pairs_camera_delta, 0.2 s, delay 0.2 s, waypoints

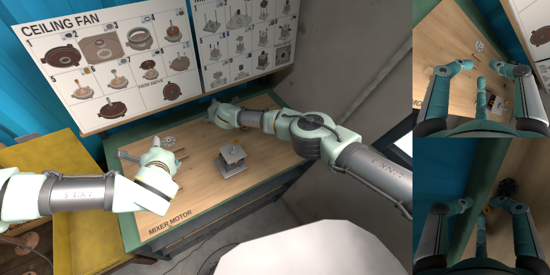R 34 -121 881, -16 -20 97, 16 96 22, 35, tips 0 -25 146, 22 12 147, -21 12 147. L -136 49 564, -17 -20 97, -10 -97 -22, 35, tips 0 25 147, 22 -13 146, -22 -13 147. Base. Camera 683, -1 -58 -82

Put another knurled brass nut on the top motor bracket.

R: position x=+1 y=+2 z=+1 rotation rx=-0.8 ry=-0.2 rz=-0.1 grip=-2 thumb thumb_x=+0 thumb_y=+0 thumb_z=+0 index index_x=+0 index_y=-2 index_z=+3 middle middle_x=+0 middle_y=-2 middle_z=+3 | L: position x=+0 y=+0 z=+0 grip=+1 thumb thumb_x=+0 thumb_y=+0 thumb_z=-1 index index_x=+0 index_y=+0 index_z=+0 middle middle_x=+0 middle_y=+0 middle_z=-1 | base forward=+0 left=+0 turn_left=+0.0
